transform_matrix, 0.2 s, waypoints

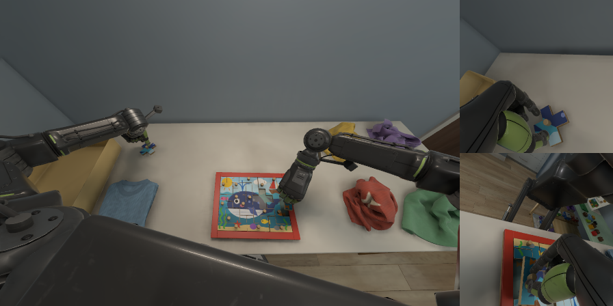R 326 -140 80, 0 1 -100, -96 28 0, 2, tips 15 33 125, 16 56 126, 6 44 71, -10 41 63, -21 39 57. L 442 508 64, 0 0 -100, -36 -93 0, 14, tips 15 -26 125, 15 -67 126, 7 -44 74, -10 -40 66, -21 -39 59. Base. Camera 93 19 605, 57 14 -81, 24 -97 0
right matrix: -0.278 -0.960 0.002 0.326 -0.960 0.278 0.006 -0.140 -0.007 0.000 -1.000 0.080; gripper: 0.002; thumb: 0.015 0.033 0.125; index: 0.016 0.056 0.126; middle: 0.006 0.044 0.071; ring: -0.010 0.041 0.063; little: -0.021 0.039 0.057
left matrix: 0.935 -0.356 0.005 0.442 -0.356 -0.935 0.002 0.508 0.004 -0.004 -1.000 0.064; gripper: 0.014; thumb: 0.015 -0.026 0.125; index: 0.015 -0.067 0.126; middle: 0.007 -0.044 0.074; ring: -0.010 -0.040 0.066; little: -0.021 -0.039 0.059
base: 0.000 0.000 0.000

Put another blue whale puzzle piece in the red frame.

right matrix: -0.142 -0.990 -0.008 0.317 -0.990 0.142 0.003 -0.138 -0.001 0.009 -1.000 0.067; gripper: 0.000; thumb: 0.015 0.037 0.125; index: 0.016 0.052 0.125; ring: -0.010 0.041 0.064
left matrix: 0.960 -0.281 0.001 0.443 -0.281 -0.960 0.010 0.521 -0.002 -0.010 -1.000 0.047; gripper: 0.015; index: 0.015 -0.068 0.126; ring: -0.010 -0.040 0.065; little: -0.022 -0.039 0.059
